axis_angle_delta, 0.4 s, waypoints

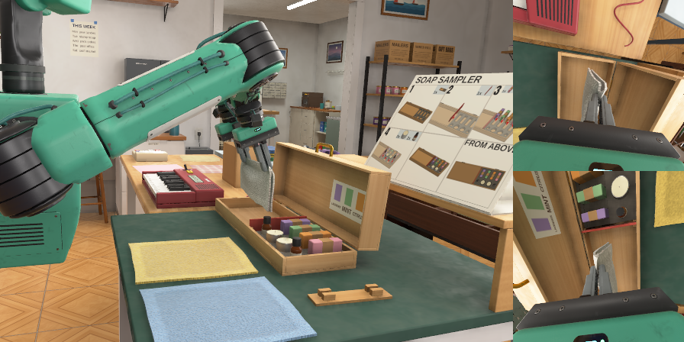R 616 148 183, 36 0 -93, -93 1 -36, 4. L 616 316 181, 36 -1 -93, 93 -1 36, 5. Base. Camera 153 -957 379, 36 92 -17, 93 -36 5

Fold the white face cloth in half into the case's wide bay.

right position: 5.1 -0.1 -0.9; rotation: 0.10 -0.99 -0.01 3.4; gripper: 0.2
left position: 5.1 -0.1 -0.8; rotation: 0.10 -0.99 0.05 3.7; gripper: 0.3
base: 0.0 0.0 0.0
